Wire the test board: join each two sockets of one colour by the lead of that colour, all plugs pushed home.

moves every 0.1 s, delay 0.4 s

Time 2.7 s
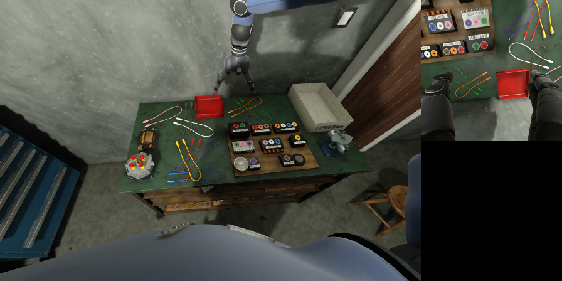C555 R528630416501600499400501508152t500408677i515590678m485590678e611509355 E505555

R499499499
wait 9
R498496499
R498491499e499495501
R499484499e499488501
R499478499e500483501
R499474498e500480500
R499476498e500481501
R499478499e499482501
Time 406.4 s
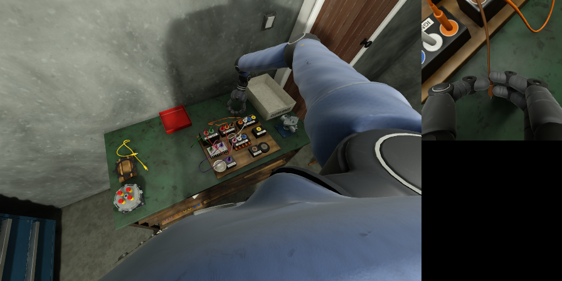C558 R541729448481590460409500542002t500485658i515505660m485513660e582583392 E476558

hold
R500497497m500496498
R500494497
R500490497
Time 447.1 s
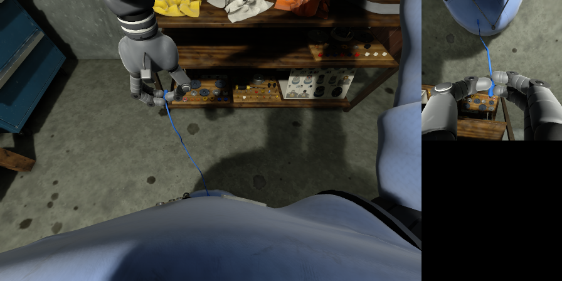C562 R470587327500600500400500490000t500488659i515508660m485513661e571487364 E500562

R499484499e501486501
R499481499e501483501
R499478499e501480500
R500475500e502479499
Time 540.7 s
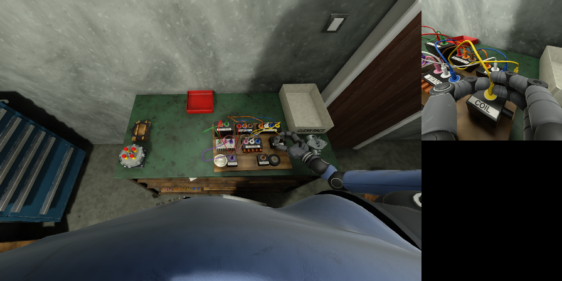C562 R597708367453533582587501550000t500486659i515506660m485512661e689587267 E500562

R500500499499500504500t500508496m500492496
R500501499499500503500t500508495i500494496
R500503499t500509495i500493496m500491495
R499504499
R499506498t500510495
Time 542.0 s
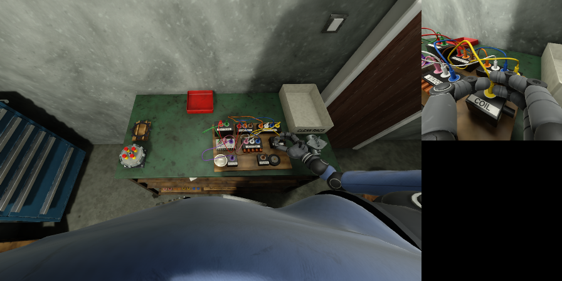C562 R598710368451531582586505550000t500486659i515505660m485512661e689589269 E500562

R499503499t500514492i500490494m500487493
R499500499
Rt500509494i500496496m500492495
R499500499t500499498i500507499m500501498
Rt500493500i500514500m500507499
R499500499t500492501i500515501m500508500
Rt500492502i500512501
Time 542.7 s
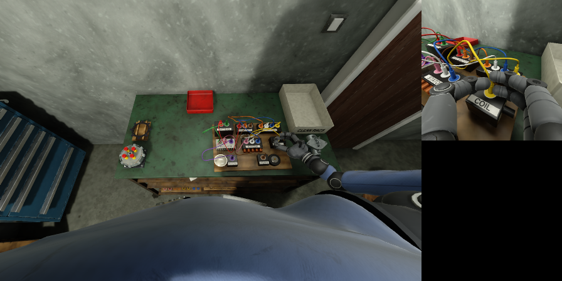C562 R597709367451532581587505550000t500487659i515504660m485512661e689589268 E500562

Rt500496500i500505500
Rt500499500i500501500m500501500
Ri500499500
Rt500501500
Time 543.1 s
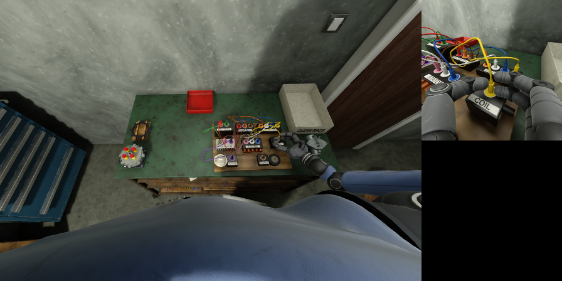C562 R597710367451532581586505550013t500481658i515516660m485517660e689589268 E500562

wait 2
R502486495t500499500i500501500m500501500
R505471491e509476487
R507456488e512465479
R509446488t500496500i500504500m500504500
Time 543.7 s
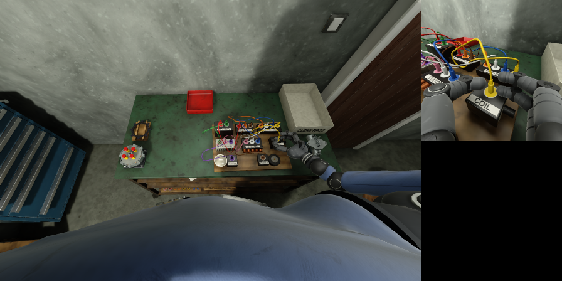C562 R597710367451531581586505550020t500478659i515520660m485520660e689589268 E500562

R513443485t500488501i500512500m500512500
R517444481t500484505i500520510m500520510
R519444480t500482515i500517515m500517515
R519446479t500487514m500511512
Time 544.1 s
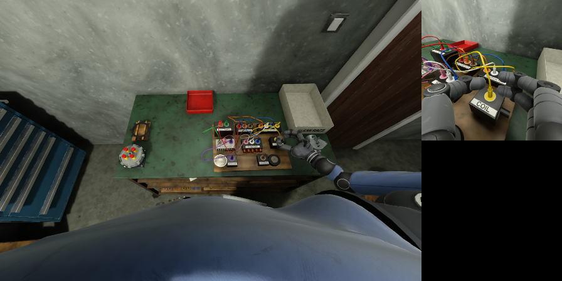C562 R599699364452532582587505550021t500477659i515521660m485521660e692580262 E500562

R519447479i500507507m500507507
R518449480e496457452
R515457483t500499501e494465458
R511467487i500501501e494474468
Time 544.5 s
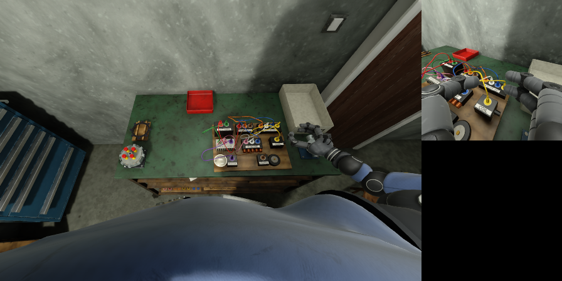C562 R607674357452532582587504550055t500462665i515539669m485539669e697558243 E500562

R506482493t500499500
R501494498
hold
hold
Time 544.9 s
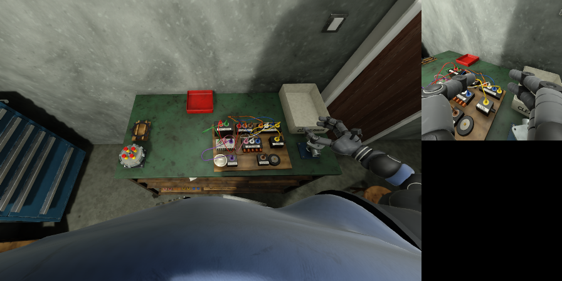C562 R615653349452532581587504550069t500454675i515545676m485546676e696538223 E500562

hold
hold
hold
hold
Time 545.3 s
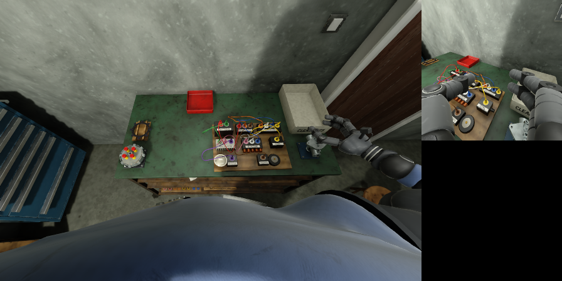C562 R617649347451532581586505550070t500453675i515546677m485546676e695535218 E500562

hold
hold
hold
hold
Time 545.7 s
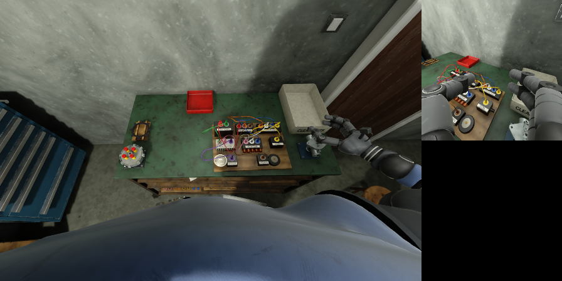C562 R617649347451532581586505550070t500453675i515546677m485546676e695535218 E500562

hold
hold
hold
hold
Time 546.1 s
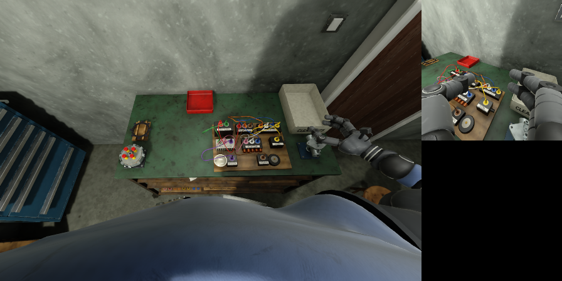C562 R617649347451532581586505550070t500453675i515546677m485546676e695535218 E500562

hold
hold
hold
hold
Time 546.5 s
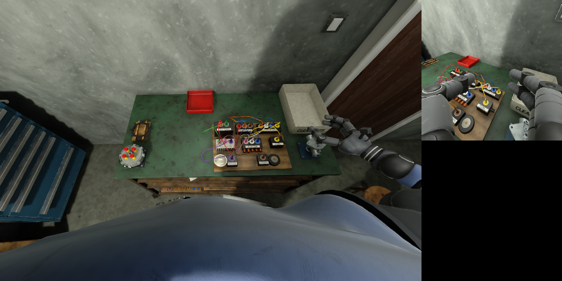C562 R617649347451532581586505550070t500453675i515546677m485546676e695535218 E500562

done
